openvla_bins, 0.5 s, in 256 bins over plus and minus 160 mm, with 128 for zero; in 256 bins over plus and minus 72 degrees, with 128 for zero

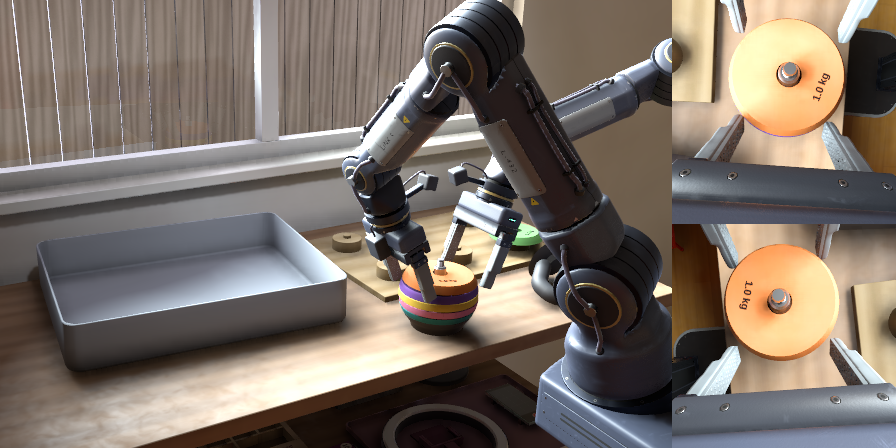R 219 76 1386, -34 93 14, -49 -30 82, 98. L 122 95 1335, 31 82 49, 49 31 -82, 85. Base. Camera 629, 2 -94 -34

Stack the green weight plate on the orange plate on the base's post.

138 94 129 128 128 128 242 132 95 126 128 128 128 241 128 128 128
